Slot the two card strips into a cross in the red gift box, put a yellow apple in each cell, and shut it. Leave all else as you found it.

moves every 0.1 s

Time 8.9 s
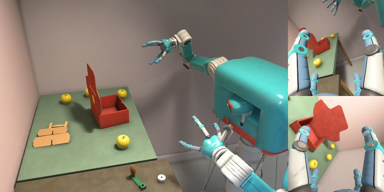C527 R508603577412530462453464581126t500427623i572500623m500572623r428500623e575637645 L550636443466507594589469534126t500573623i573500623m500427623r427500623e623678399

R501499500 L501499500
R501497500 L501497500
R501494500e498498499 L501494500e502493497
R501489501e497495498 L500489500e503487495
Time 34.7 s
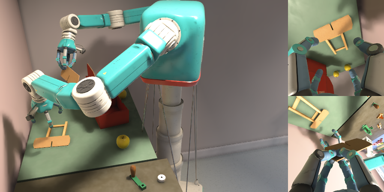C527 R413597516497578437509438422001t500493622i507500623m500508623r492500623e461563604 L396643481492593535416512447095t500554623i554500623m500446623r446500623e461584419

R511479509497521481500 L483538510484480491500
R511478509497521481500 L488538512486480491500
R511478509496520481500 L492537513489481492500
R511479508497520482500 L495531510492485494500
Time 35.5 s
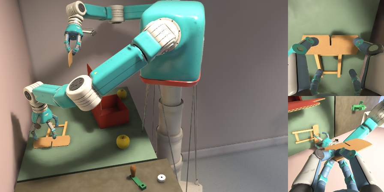C527 R421583523499574432444444439001t500493622i507500623m500508623r492500623e460558617 L391664486499599512441509420095t500554623i554500623m500446623r446500623e450592442

R502496500500502498500
L501499500
hold
hold
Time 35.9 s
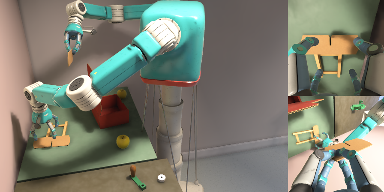C527 R421583522499574433443444440001t500493622i507500623m500508623r492500623e460558617 L391664486499599512441509420095t500554623i554500623m500446623r446500623e450592442

Rt500519486m499470474r530500477
hold
R502499499
hold
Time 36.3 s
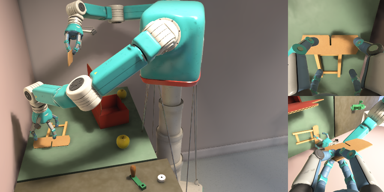C527 R421583522499574433443444440001t500493622i507500623m500508623r493500623e460558617 L391664486499599512441509420095t500554623i554500623m500446623r446500623e450592442

hold
hold
L501502500
L501506500
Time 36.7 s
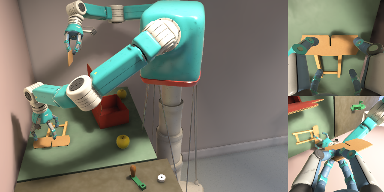C527 R421583522499574433443444440001t500493622i507500623m500508623r493500623e460558617 L391665486499599512441509420095t500554623i554500623m500446623r446500623e450592442

L502512499
L502516499
L502517499501500501500
L501516499
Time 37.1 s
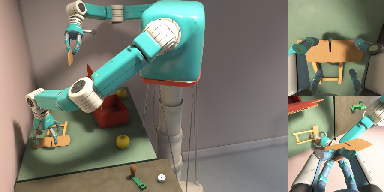C527 R421583522499574433443444440001t500493622i507500623m500508623r493500623e460558617 L391673486499599513440509420095t500554623i554500623m500446623r446500623e451595444

L501512499
L501508500
L501504500
L500502500
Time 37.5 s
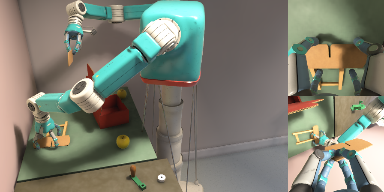C527 R421583522499574433443444440001t500493622i507500623m500508623r493500623e460558617 L391676486499599513441509420095t500554623i554500623m500446623r446500623e451597446

L500500502
L500499505
L500498509
L499498512
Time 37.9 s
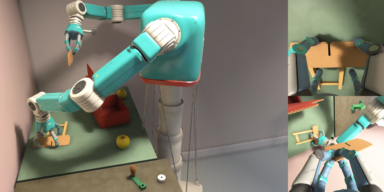C527 R421583522499574433443444440001t500493622i507500623m500508623r493500623e460558617 L391677488498599513440509420095t500554623i554500623m500446623r446500623e451597448

L499498512
L499498512
L499497511
L499496509
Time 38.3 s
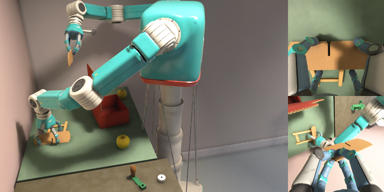C527 R421583522499574433443444440001t500493622i507500623m500508623r493500623e460558617 L390676493498599513441509420095t500554623i554500623m500446623r446500623e449597452

L500495506
L501496504
L502497499
L502496495499500500500
